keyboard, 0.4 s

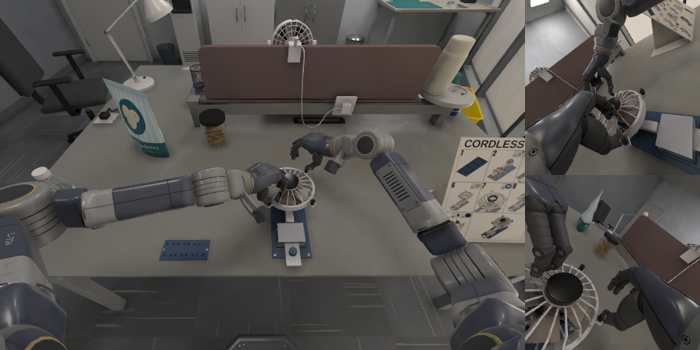R 126 503 516, -21 95 23, -67 -31 68, 38, tips 14 22 124, 24 75 125, 7 74 125, -10 40 66, -21 39 59. L 32 504 389, 22 95 22, -67 31 -67, 34, tips 16 -25 124, 24 -74 125, 6 -75 125, -10 -40 66, -22 -39 60. Base. Head 0 48. Camera 619, 0 74 67, 100 0 0

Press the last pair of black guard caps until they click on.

R> d2 z14 thumb 1 -3 1 L> d3 z19 thumb -1 4 0
